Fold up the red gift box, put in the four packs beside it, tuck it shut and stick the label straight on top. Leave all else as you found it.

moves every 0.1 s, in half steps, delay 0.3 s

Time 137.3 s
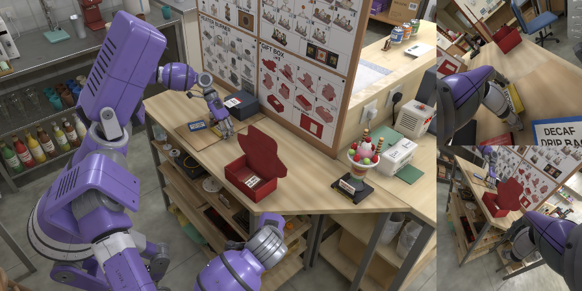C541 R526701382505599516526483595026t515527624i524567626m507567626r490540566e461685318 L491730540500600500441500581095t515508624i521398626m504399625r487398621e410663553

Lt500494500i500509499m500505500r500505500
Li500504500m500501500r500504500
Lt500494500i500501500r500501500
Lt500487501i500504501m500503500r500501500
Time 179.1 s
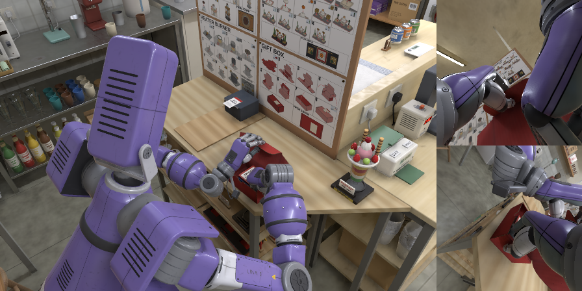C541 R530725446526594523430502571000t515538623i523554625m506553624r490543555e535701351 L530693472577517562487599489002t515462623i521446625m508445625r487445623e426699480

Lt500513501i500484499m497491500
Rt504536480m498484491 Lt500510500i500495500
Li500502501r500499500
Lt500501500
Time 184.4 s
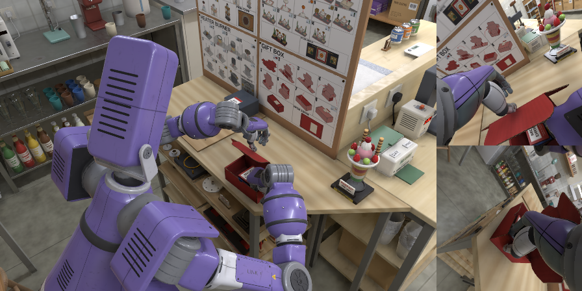C541 R530725446526594523430502571000t515538623i523553625m507553624r490543555e535701351 L528695471507600506425509435020t516468623i521433625m504433625r487433622e445682482

L504510503t502487494i499511497m500506499
Lt499525509i500494503m500493504
Lt499530509i501494503
Lt499531507
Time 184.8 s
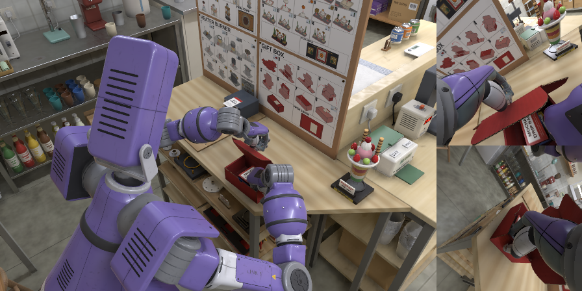C541 R530725446526594523430502571000t515538623i523553625m507553624r490543555e535701351 L529699472507600506425509435000t516448616i520442623m504444622r487435622e444684482

L500500500t500520503
Rt503535481i496481491
Lt500505501
Lt500501500i500500499
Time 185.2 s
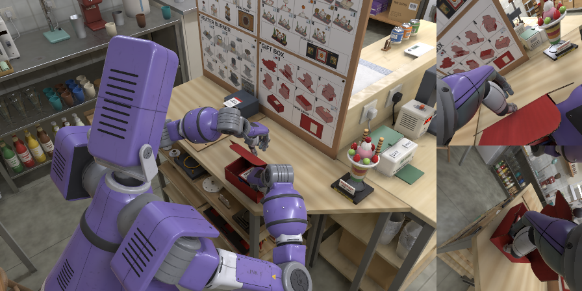C541 R530725446526594523430502571000t515538623i523553625m507553624r490543555e535701351 L529699472507600506425509435027t515478625i521436626m504436625r487436622e444684482

L501498502i500497500m500497500r500497500
L497484499t500505499i500493500m500492500r500493500
L495468496t500505499m500493500r500493500
L498454497t500504499
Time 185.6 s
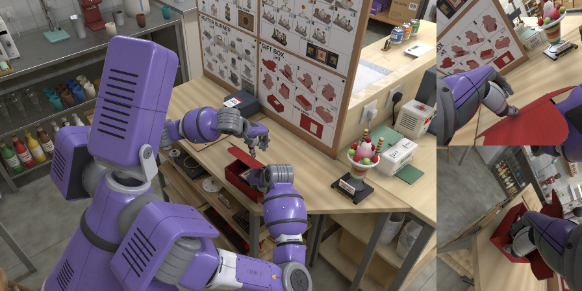C541 R530725446526594523430502571000t515538623i524553625m507553624r490543555e535701351 L529699472507600506425509435030t515480626i521435625m504435625r487435622e444684482

L504446503t500501499
L517448514t500499499
L522454522500502500500t500500499i500496500m500496500r500496500
L500470528503512496500t499500500i500495500m500495500r500495500e480482518
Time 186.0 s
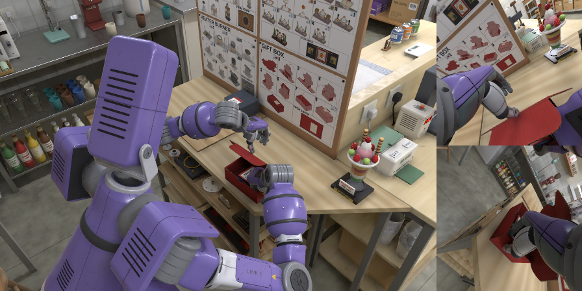C541 R530725446526594523430502571000t515538623i524553625m507553624r490543555e535701351 L528690471507600506425509435040t515484625i521429626m504429625r487428622e446680482

L469484531505524488500t500500501
L447492537507530484500
L443496534508532482500t500499500
L441496533508534482500
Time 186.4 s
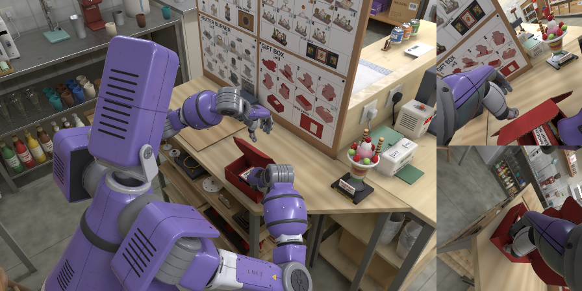C541 R530725446526594523430502571000t515538623i524554625m507553624r490543555e535701351 L528683476511599507420513442044t515483624i521425626m504424625r487424622e443676485

L441498533506534483500
L438498537502532483500
L440502541495528482500t500503500i500497500m500498500r500498500
L450510542483516482500m500497500r500497500
